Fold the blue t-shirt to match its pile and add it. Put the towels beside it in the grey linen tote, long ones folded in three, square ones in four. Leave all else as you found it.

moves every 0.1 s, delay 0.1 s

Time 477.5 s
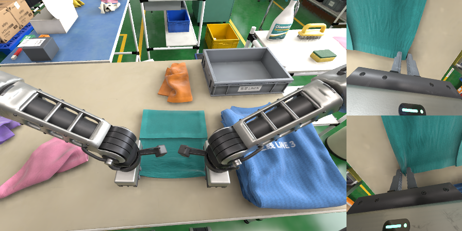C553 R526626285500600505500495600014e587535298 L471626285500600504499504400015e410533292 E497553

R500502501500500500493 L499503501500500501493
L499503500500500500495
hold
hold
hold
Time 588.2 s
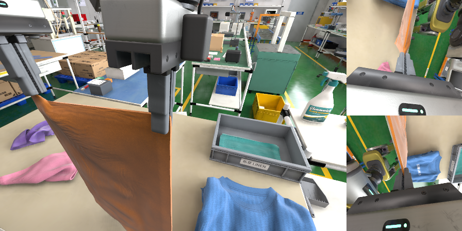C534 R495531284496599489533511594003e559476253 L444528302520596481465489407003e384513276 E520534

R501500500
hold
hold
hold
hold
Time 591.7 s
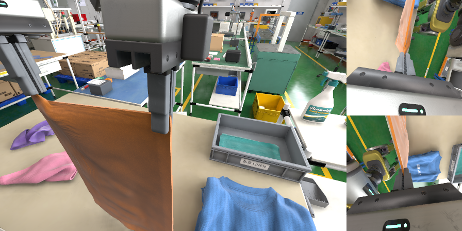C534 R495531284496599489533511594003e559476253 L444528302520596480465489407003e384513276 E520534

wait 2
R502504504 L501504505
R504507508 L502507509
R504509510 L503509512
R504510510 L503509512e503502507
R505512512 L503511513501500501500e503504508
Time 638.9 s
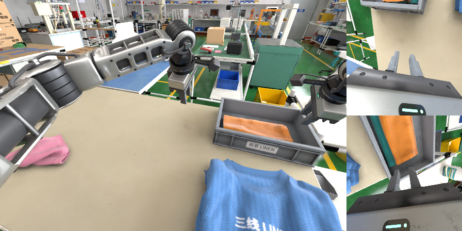C534 R601571346515588545529452583024e610523251 L504565367512593534460536416031e432532316 E520534

L447505502496504503500
L447505502496505503500
L447505502496505503500
L447505503496504503500
L447505502496504503500
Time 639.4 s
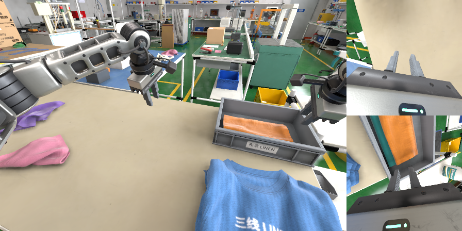C534 R601571346515588545529452583024e610523251 L476568368510596527451528418031e413533309 E520534

L446505502496504503500
L447505502496504503500
L448505502496504503500
L450508500496504503500
L452512498496504502500
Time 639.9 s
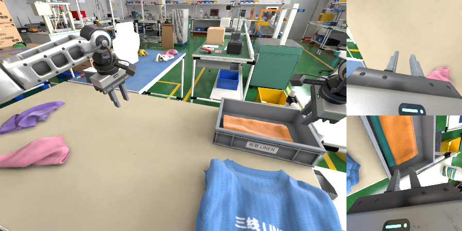C534 R601571346515588545529452583024e610523251 L447571369507598519443520420031e401534301 E520534

L454514497496503502500
L454514497497503502500
L454514497497504502500
L454514497496504502503
L455513497496503502500
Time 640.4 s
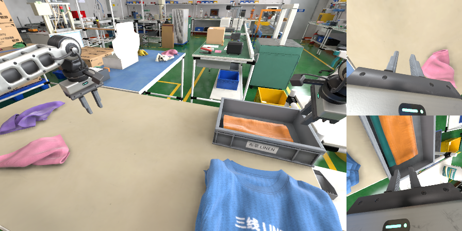C534 R601571346515588545529452583024e610523251 L423578367505599512437513423031e393535294 E520534

L455514497497503502500
L454513497497504502500
L454514497496504502500
L454514497496504502500
L455515497497503503500
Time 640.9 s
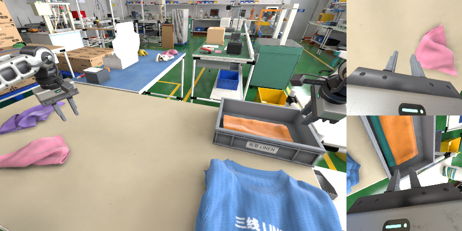C534 R601571346515588545529452583024e610523251 L398586365503600505432505427034e390536291 E520534

L458523499495502504500
L465530501493501505500
L480522502495500504500
L493508501
hold
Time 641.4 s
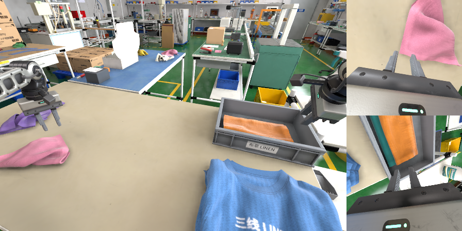C535 R601571346515588545529452583024e610523251 L381596365497600496430495429034e395539295 E520534

hold
hold
hold
L499510502
L497521504
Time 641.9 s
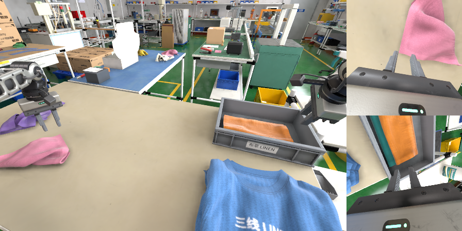C534 R601571346515588545529452583024e610523251 L381598365496600497430495428034e395539296 E520534

L497526505
L497524504
L499518502
L500512501
L500509500
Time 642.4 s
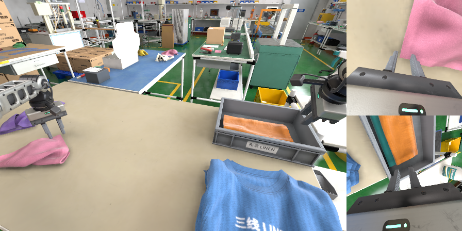C534 R601571346515588545529452583024e610523251 L380608367496600497430495429034e399544299 E520534

L500508500
L500505500
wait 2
L499503500
L498503499500500500493
L497503498
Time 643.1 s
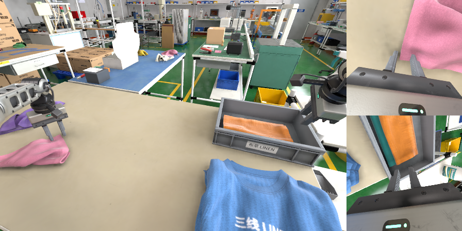C534 R601571346515588545529452583024e610523251 L380610367496600497430495429033e400544300 E520534

L497503497500500500494
L496503496
L496503496500500500493
L496503496
L496503496
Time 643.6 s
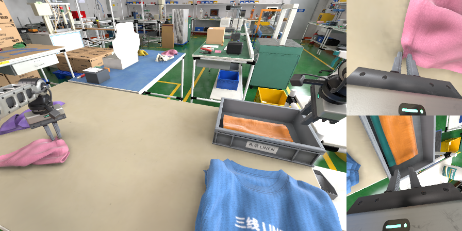C534 R601571346515588545529452583024e610523251 L379610365496600497430495429014e398544298 E520534

hold
hold
L498503499
L498503499500500500493
L498503499500500500493
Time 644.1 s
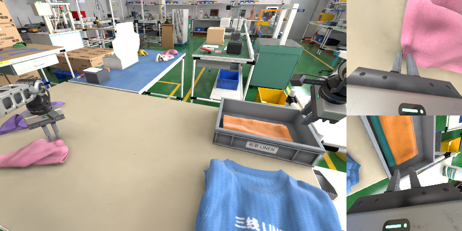C534 R601571346515588545529452583024e610523251 L378610365496600497430495429013e397544297 E520534

hold
hold
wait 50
R495497497502499501500 L501491498
R491493494504499503500 L503479496500500499500
R489490492505499504500 L503471495501500499500
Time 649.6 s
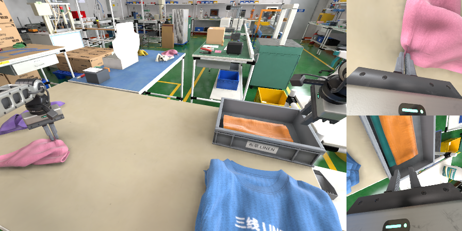C535 R600571345514587547529451582024e612523249 L378607364497600497430495429005e395542295 E520534

R489490492505499505500 L504470495502500499500
R484491491505499507500 L507470495502499499500
R480491489506499509500 L509469494502498498500
R477491488507499510500e510499482 L510469494503497498500
R477491487507498510500 L510469494503497498500
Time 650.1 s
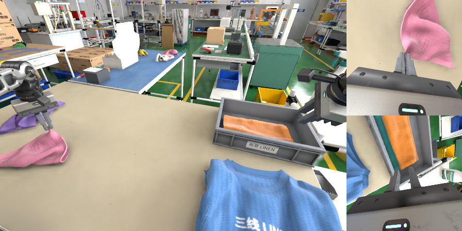C534 R591565340502583556534446577024e617522241 L382591361499600500431499427005e388537288 E520534

R477490487506498511500 L510469494503497498500
R477490488506499511500 L511469494503497498500
R477494489505499512500 L514470494503496498500
R477496489503498513500 L518471494502496498500
R478498489502498513500 L520471494503497498500
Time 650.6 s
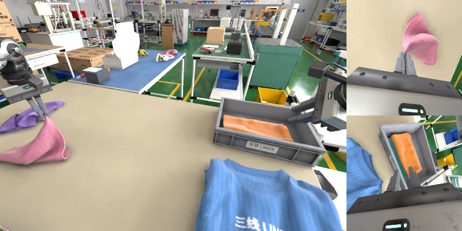C534 R579560334485575565544446572024e621524234 L388575358502600507436506423005e385534283 E520534

R478497489502498513500 L520471495503497498500
R478497489502497513500 L520471495503497498500
R478497490502497513500 L520471495503497498500
R477497490502498513500 L520471494502497499495
R477498489502498513500 L520471494502496499500e503494502
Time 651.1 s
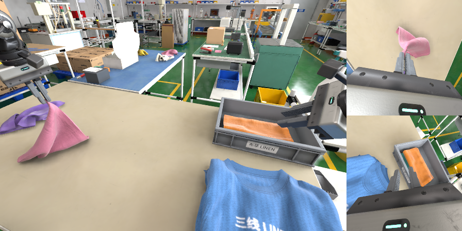C534 R567559328465566566552455573024e623528229 L399559355504599512441513420005e384532283 E520534

R479499491500498513500 L523473495502496498500e503493503
R480501492499498512500 L525475495502496497500
R480501492498498510500 L525476495502496497500
R480501492498497510503 L525476494501496497500
R480501492498497510500 L526476494501497497500
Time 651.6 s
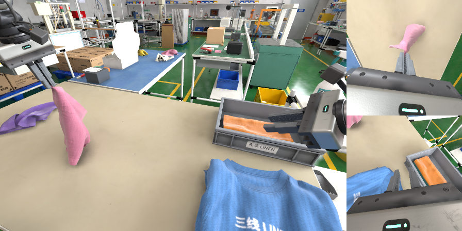C535 R556559323450558564558468575026e623532228 L411545352507598517448518417003e387529286 E520534

R480502492498498511500 L525476495502497497500
R479501492498498511500 L525476494502496497500e506489506
R480501492498498510500 L525475494502496496500e505485504
R480501492499497510500 L526475494501496497500e507483505
R480501493499498510500 L526476494501496497500e508484506
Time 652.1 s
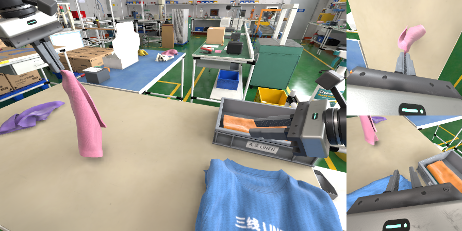C534 R545560319437549560560482578027e623536228 L425532349511597520454523414003e390523290 E520534

R480502494498498508500 L527478494501496497500e508484505
R479502495498498506500 L527480494500497496500e509485506
R479503496499498506500 L528481494500497496500e511487508
R480503496499499506500 L529481493500497496500e512486508
R480504496499499505500 L529481493500497497500e512484506
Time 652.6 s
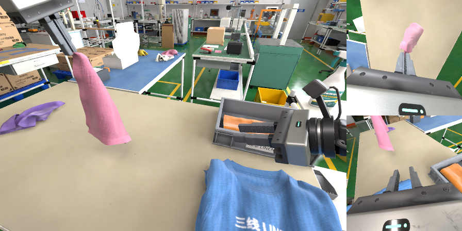C535 R534561316428541556559492581027e622538232 L439521346515596522461526412003e396515293 E520534

R481503496499498505500 L528481493500497497500e512483505
R480502496499498505500 L528481493499497496500e512480503
R481503496498499505500 L528482493499497496500e511479500
R484503497e496498510 L525486494e510481498
R488502499e496496508 L521492494500499498500e508485498
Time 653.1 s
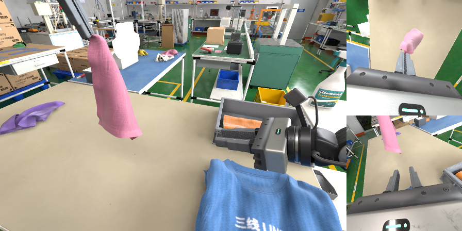C534 R524562314424536553557500582027e620539237 L454511342520596522467527409003e402504295 E520534

R489501500e496497508 L519494494499499498500e507489500
R489501500e496500508 L518494494
R490503500500500501500e496502507 L518494495499499499500
R491503500e497502506 L518495495499499499500
R494501500 L511497496499499499500
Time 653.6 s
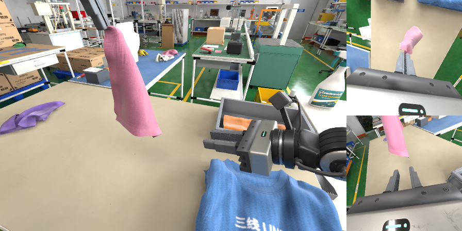C534 R518564314423535553557501582027e617539241 L464508339521596521469526409003e407499296 E520534

hold
L500499500
hold
hold
hold
